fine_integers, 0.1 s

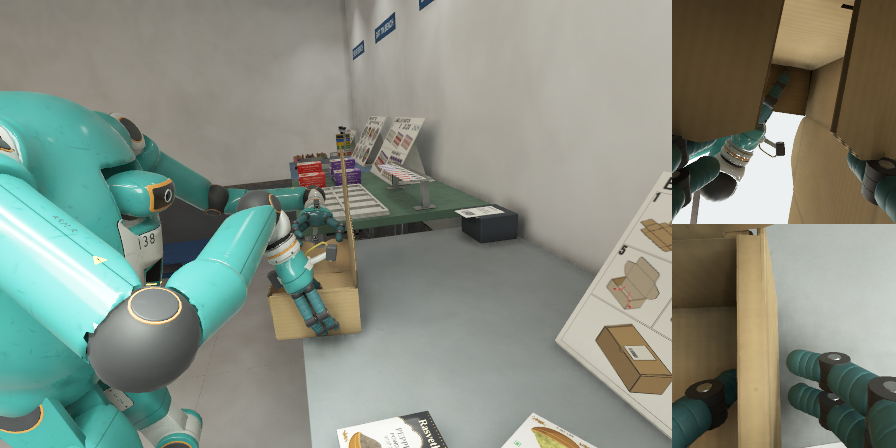R 450 -135 831, 39 -5 -92, -13 -99 0, 24, tips 0 -31 145, 12 10 146, -12 10 146. L 474 145 897, -6 -97 -21, 99 -4 -10, 79, tips 0 48 146, 12 -48 147, -12 -48 147. Base. Camera 402 -735 1197, 12 95 -29, 98 -16 -9
44981,-13484,83147,30419,-1908,6272,2399,0,-3140,14465,1152,978,14567,-1152,960,14552,47398,14531,89712,13634,14176,-12090,7867,0,4808,14612,1152,-4787,14709,-1151,-4752,14657,0,0,0

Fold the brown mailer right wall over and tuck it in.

44979,-13485,83347,30416,-1912,6255,5131,0,-3740,14565,1151,2978,14667,-1152,2960,14652,47287,14518,89107,13584,14311,-12191,8105,0,4962,14621,1152,-4864,14715,-1152,-4751,14655,0,9,-2
